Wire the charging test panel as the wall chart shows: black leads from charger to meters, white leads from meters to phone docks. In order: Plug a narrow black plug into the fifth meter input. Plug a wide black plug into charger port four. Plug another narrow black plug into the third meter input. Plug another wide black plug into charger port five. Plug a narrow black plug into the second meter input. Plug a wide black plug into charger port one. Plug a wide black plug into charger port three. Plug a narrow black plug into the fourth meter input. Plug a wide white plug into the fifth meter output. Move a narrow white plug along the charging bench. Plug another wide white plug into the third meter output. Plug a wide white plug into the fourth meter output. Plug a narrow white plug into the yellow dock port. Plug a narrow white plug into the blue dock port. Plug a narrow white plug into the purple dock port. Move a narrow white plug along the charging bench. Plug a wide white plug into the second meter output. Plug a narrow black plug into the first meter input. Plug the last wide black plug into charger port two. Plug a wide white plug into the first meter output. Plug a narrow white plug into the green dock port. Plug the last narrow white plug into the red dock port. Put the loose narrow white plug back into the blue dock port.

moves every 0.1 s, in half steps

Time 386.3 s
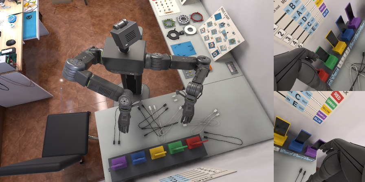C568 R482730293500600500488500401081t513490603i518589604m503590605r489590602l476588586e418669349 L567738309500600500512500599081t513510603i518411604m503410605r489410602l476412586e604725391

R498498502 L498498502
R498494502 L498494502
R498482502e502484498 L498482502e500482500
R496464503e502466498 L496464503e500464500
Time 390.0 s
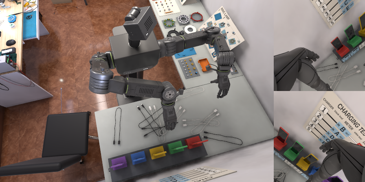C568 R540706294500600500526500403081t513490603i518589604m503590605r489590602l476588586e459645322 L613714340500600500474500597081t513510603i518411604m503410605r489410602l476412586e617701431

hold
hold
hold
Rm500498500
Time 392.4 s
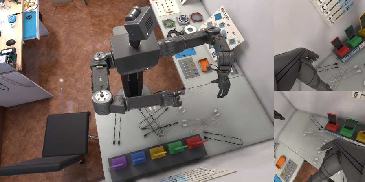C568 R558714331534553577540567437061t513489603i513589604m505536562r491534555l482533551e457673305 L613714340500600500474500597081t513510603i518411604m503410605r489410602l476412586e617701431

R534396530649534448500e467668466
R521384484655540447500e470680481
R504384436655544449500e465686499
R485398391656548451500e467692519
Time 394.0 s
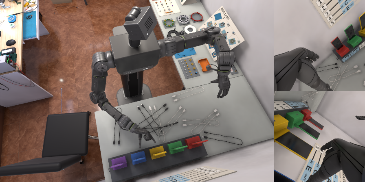C568 R508761266528521406596493527061t513489603i513589604m505536562r491534555l482533551e423766352 L613714340500600500474500597081t513510603i518411604m503410605r489410602l476412586e617701431

R273656528568532515500e429504616
R288626541558528515500e435494604
R310598549550524515500e442486589
R337574552541520512500e451484575
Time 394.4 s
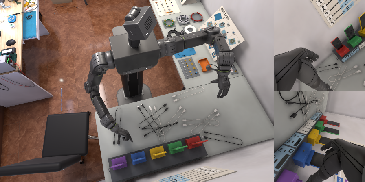C568 R471786272511556418599495509061t513489603i513589604m505536562r491534555l482533551e410765370 L613714340500600500474500597081t513510603i518411604m503410605r489410602l476412586e617701431

R365554549533518510500e459482561
R394538543526514509500e469484549
R423524533520510506500e478486535
R451514522e488492521
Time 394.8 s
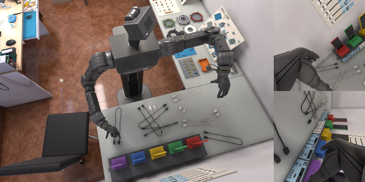C568 R453793279502568427600498501061t513489603i513589604m505536562r491534555l482533551e404762379 L613714340500600500474500597081t513510603i518411604m503410605r489410602l476412586e617701431

R474506511505502503500
hold
hold
hold
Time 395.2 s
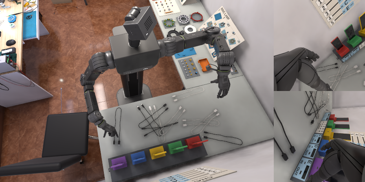C568 R448795281499571429600500499061t513489603i513589604m505536562r491534555l482533551e403762380 L613714340500600500474500597081t513510603i518411604m503410605r489410602l476412586e617701431

hold
hold
hold
R498498502
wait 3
R499526494t500505501i500495501
R500554488t500511501i500490501
R502582481t500511501i500488501
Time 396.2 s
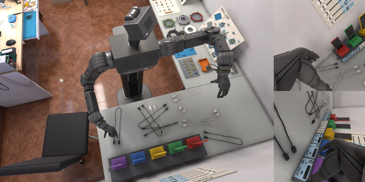C568 R448798280499571429600500499053t513494604i513584605m505536562r491534555l482533551e404762380 L613714340500600500474500597081t513510603i518411604m503410605r489410602l476412586e617701431

R504592481500502500500t500513500i500487500
R503586485t500512500i500487500e531516480
R500574490t500512500i500487500e528514484
R499562496t500513500i500488500e524510487
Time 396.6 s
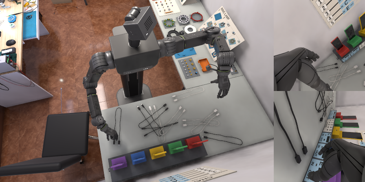C568 R449813277499571429600500499030t513509605i513567605m505536562r491534555l482533551e408765376 L613714340500600500474500597081t513510603i518411604m503410605r489410602l476412586e617701431

R500552500t500511500i500495500e518508488
R498534502i500495500
R498516502t500502499i500494499l501500499
Rt501514496i502480495m500500498r500500498l501500498
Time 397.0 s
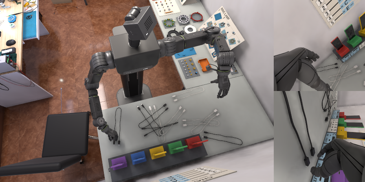C568 R449820277499571429600500499016t513519604i513559605m505536562r491534555l482533550e411766375 L613714340500600500474500597081t513510603i518411604m503410605r489410602l476412586e617701431

Rt500502500i500497500m500501500r501500500l500499500
Rt501513497i501490497m500500498r500500499l500500499
R498502500t499494502i498510503m500500501r500500501l500500501
R497514494
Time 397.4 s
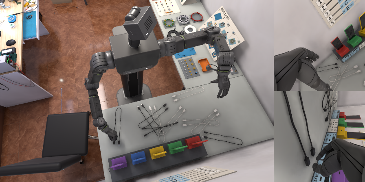C568 R449820277499571429600500498002t513528603i514549603m505537561r492534555l482533549e411766375 L613714340500600500474500597081t513510603i518411604m503410605r489410602l476412586e617701431

R497528486502498498500
R498540488i500504500
R498542492
R498530500
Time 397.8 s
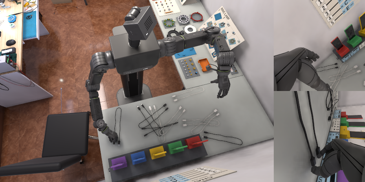C568 R449825275500571430600499499014t512521605i513558605m505537562r492534555l482533550e413766371 L613714340500600500474500597081t513510603i518411604m503410605r489410602l476412586e617701431

hold
hold
Rt501499500
hold
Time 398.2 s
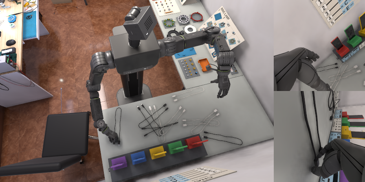C568 R449828275500571430600499499015t512520604i513559605m505537562r492534555l482533550e414767371 L613714340500600500474500597081t513510603i518411604m503410605r489410602l476412586e617701431

Rt501504500i500498500
Rt501505500i500496500
R498498500
Rt501505500i500495500
Rt501505500i500495500
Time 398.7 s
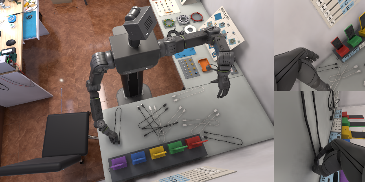C568 R449828275500571430600499499009t512525605i513555605m505537562r492534555l482533550e414767371 L613714340500600500474500597081t513510603i518411604m503410605r489410602l476412586e617701431

Ri501495500
Rt501505500i501495500
Rt501505500i501495500
Rt500501500i500497500
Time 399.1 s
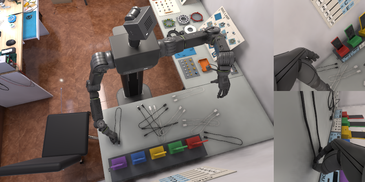C568 R449827275500571430600499499003t512528605i513552606m505537562r492534555l482533550e414767371 L613714340500600500474500597081t513510603i518411604m503410605r489410602l476412586e617701431

Rt501505498i501494498l500500499
Rt501510496i501490496m500500497r500500498l500500498
Rt501507497i501493497l501500498
Rt501506498i501495498r500500497l501500498
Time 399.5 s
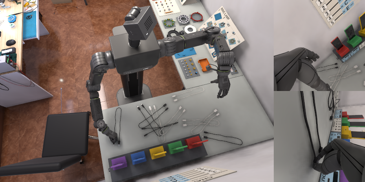C568 R449828275500571430600499499002t513529604i513550605m505537560r492534554l482533548e414767371 L613714340500600500474500597081t513510603i518411604m503410605r489410602l476412586e617701431

Rm500500497l501500498
R498496502r500500498l500500498
R500476500t500505499m500500497r500500498l500500498
R504454497500498500500
R511438486500486500500
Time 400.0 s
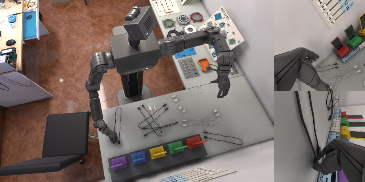C568 R449826275500571430600499499002t513529604i513550605m506537557r492533551l482533546e412766371 L613714340500600500474500597081t513510603i518411604m503410605r489410602l476412586e617701431

R520436476500472500500
R527452462500462500500
R528472454500462500500t501507498r500501499l500501499
R525494448500472500500t501506498
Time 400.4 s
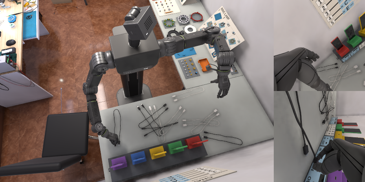C568 R454816269512571431598500517002t512529604i513550605m506537556r492534550l482533546e410764362 L613714340500600500474500597081t513510603i518411604m503410605r489410602l476412586e617701431

R520508447500484498500
R517518452r500501499
R512522457500496500500t501507498i501493498m500500499
R507516472t501509498i501492498m500501498l500500499
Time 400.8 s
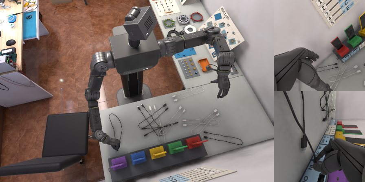C568 R457818260518571432597499525002t513529604i513551605m506537556r492535549l482534545e415763351 L613714340500600500474500597081t513510603i518411604m503410605r489410602l476412586e617701431

Rt501510497i501491497r500501498l500501499
Rt501508498i501492498m500501498
Rt501505499i501495499m500500499
Rm500499500r499500501
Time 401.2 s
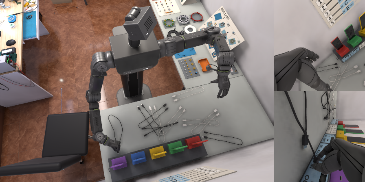C568 R458819259518571432597500525002t513529604i513551605m506538554r492536548l482535544e417763349 L613714340500600500474500597081t513510603i518411604m503410605r489410602l476412586e617701431

R500500500m500499501l500499501
R503500493497500496500t500505498m500500502
R506500487497498494500
R508502486
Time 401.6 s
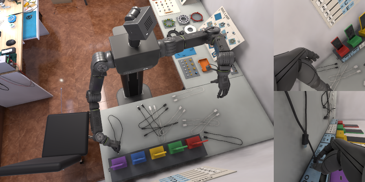C568 R458820258519570432597499526002t513529604i514551606m506537555r491536549l482534545e418763348 L613714340500600500474500597081t513510603i518411604m503410605r489410602l476412586e617701431

R510500488
R508502490
R506502491
R503500493
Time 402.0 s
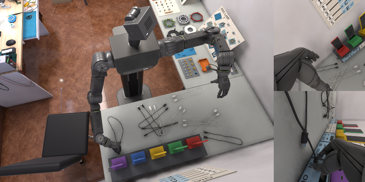C568 R460820256520570432596498526003t512529604i514551606m506538556r491536549l482534545e420762345 L613714340500600500474500597081t513510603i518411604m503410605r489410602l476412586e617701431

R501500494
Rt500506499i500493498
Rt501507498i501492497m500500499
Rt500508498i501490497m500500498r500500499l501501499
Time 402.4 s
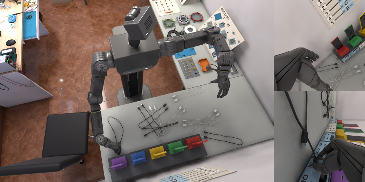C568 R460820255520570432596498526002t513529604i513551606m506538556r491536549l482534545e421762345 L613714340500600500474500597081t513510603i518411604m503410605r489410602l476412586e617701431

Rt500510497i501489496
Rt500511497i502489496m500500498r500501498
Rt500514495i502486494l500500499
R498496498t502524489i505477488m499500500r501500500
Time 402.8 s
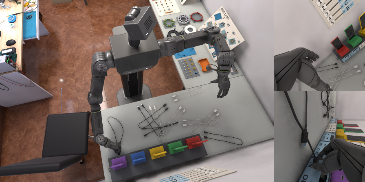C568 R460820255520570432596498526002t514529604i514550605m506538553r491536547l482535544e421762345 L613714340500600500474500597081t513510603i518411604m503410605r489410602l476412586e617701431

Rt503531483i506470483
R498496498t503531483
Rm500500499r499500499
R499496496i507470482
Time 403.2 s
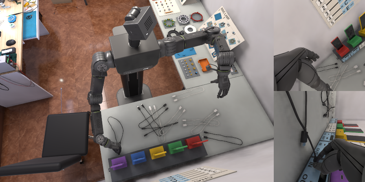C568 R460820255520570432596498526000t514531604i513550605m505538553r492536548l482535543e421762345 L613714340500600500474500597081t513510603i518411604m503410605r489410602l476412586e617701431

R499496494500498500500
R498498492498498502500
R500498490498496502500
R500498488499496504500
